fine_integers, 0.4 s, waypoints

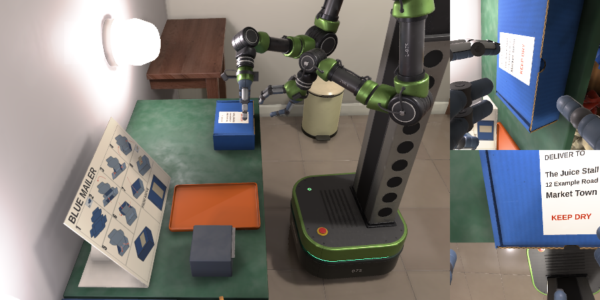R 488 61 147, 4 17 -98, -9 -98 -17, 126, tips 0 -75 146, 12 74 146, -12 74 146. L 398 36 127, 83 -8 -56, -55 5 -83, 60, tips 0 39 146, 12 -38 146, -12 -38 147. Base. Camera 591 1269 953, -1 -77 -64, -100 6 -5
48760,6112,14723,-29645,1349,-529,12610,0,-7521,14554,1151,7400,14633,-1151,7377,14648,39848,3555,12689,-15639,17170,-9213,5983,0,3908,14560,1152,-3785,14644,-1152,-3785,14669,0,0,0

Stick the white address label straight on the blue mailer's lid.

46469,-5446,17653,-29661,1402,-483,12610,0,-7504,14560,1151,7357,14635,-1152,7393,14643,39854,3534,12601,-15684,17131,-9225,6053,0,3946,14559,1151,-3823,14647,-1151,-3823,14672,-10,10,9
